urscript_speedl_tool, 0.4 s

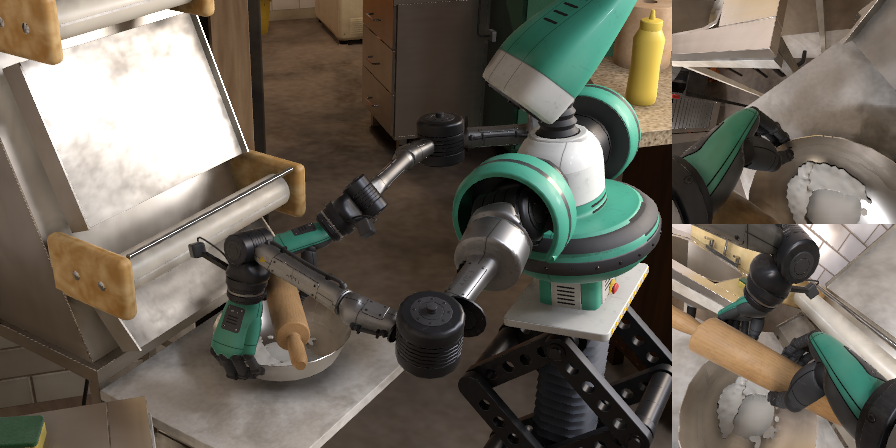R -100 846 1402, -27 94 -20, -93 -31 -19, 48, tips 15 11 124, 21 74 125, 4 74 125, -13 74 121, -27 75 109. L -157 923 1310, 21 90 37, 46 -43 78, 0, tips 15 -38 125, 21 -53 125, 4 -54 126, -12 -51 122, -28 -53 109. Camera 1842, 0 45 89, 100 0 0

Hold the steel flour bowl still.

speedl(in_tool([0.000, 0.000, 0.000, 0.00, 0.00, 0.00]), a=5) # right
rq_move(166) # right
set_thumb([0.000, 0.000, 0.000]) # right
set_index([0.000, 0.000, 0.000]) # right
set_middle([0.000, 0.000, 0.000]) # right
set_ring([0.000, 0.000, 0.000]) # right
set_little([0.000, 0.000, 0.000]) # right
speedl(in_tool([0.000, 0.000, 0.000, 0.00, 0.00, 0.00]), a=5) # left
rq_move(255) # left
set_thumb([0.001, -0.031, -0.009]) # left
set_index([-0.002, 0.014, -0.004]) # left
set_middle([0.000, -0.005, -0.003]) # left
set_ring([0.000, 0.008, 0.000]) # left
set_little([0.000, 0.008, 0.000]) # left
